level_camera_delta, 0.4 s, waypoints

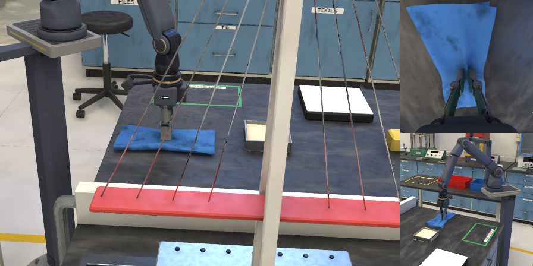R -60 625 1197, 0 100 0, 7 0 100, 8. Camera 1467, 2 46 89, 100 -3 0

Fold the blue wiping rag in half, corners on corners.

R501500505500500500496
